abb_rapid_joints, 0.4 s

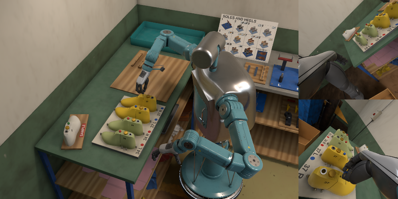R joints 91 72 -75 134 74 -64 32, 442 -219 957, 0 0 -100, 83 55 1, 4, tips 16 38 124, 24 56 125, 6 58 125. L joints 33 80 -3 122 89 -74 4, 449 350 997, 0 0 -100, -87 50 0, 96, tips 15 12 123, 21 -106 124, 4 -106 125. Torso joints 234. Base. Camera 718 1247 2246, -15 -72 -67, -97 23 -3
T_ROB_R: MoveAbsJ [91.3,72.4,-74.6,134.3,73.6,-63.8,31.5], vmax, fine, tool0;
T_ROB_R: g_MoveTo 4.4;
T_ROB_R: Set_thumb [15.9,37.7,124.1];
T_ROB_R: Set_index [24.2,56.3,125.4];
T_ROB_R: Set_middle [6.0,58.1,125.0];
T_ROB_L: MoveAbsJ [32.7,79.5,-2.8,121.6,89.1,-74.4,4.0], vmax, fine, tool0;
T_ROB_L: g_MoveTo 96.0;
T_ROB_L: Set_thumb [15.2,12.0,123.1];
T_ROB_L: Set_index [21.2,-105.7,124.2];
T_ROB_L: Set_middle [4.1,-106.2,125.3];
Set_torso [233.7];
Set_base [0.0,0.0,0.0];

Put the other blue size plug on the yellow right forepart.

T_ROB_R: MoveAbsJ [91.0,72.5,-74.7,134.2,73.5,-63.3,30.9], vmax, fine, tool0;
T_ROB_R: g_MoveTo 0.0;
T_ROB_R: Set_thumb [16.5,47.3,121.1];
T_ROB_R: Set_index [22.7,51.8,123.8];
T_ROB_R: Set_middle [5.8,52.8,122.8];
T_ROB_L: Set_thumb [15.2,11.9,123.1];
T_ROB_L: Set_index [21.2,-105.6,124.3];
T_ROB_L: Set_middle [4.1,-106.1,125.3];
Set_base [-0.1,0.2,0.0];
